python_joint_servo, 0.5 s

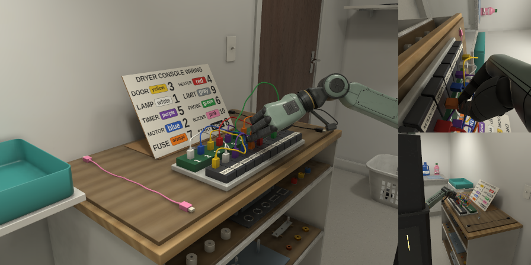R joints 63 2 109 21 -51 -80, 392 -506 944, 5 -76 -64, 99 -3 11, 0, tips 14 50 148, 22 65 151, 8 54 76, -14 52 68. Torso joints 697. Base. Camera 1201 -50 1267, -73 -60 -32, -64 77 0
arm.servo_j([1.092, 0.038, 1.895, 0.367, -0.884, -1.397])
arm.gripper.move(0.000)
arm.move_thumb(0.014, 0.050, 0.148)
arm.move_index(0.022, 0.065, 0.151)
arm.move_middle(0.008, 0.054, 0.076)
arm.move_ring(-0.014, 0.052, 0.068)
torso.move(0.697)
base.move(0.000, 0.000, 0.000)

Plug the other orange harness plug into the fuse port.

arm.servo_j([1.096, 0.043, 1.868, 0.369, -0.883, -1.405])
arm.move_thumb(0.020, 0.062, 0.145)
arm.move_index(0.024, 0.052, 0.146)
arm.move_middle(0.008, 0.053, 0.081)
arm.move_ring(-0.014, 0.050, 0.072)
torso.move(0.696)
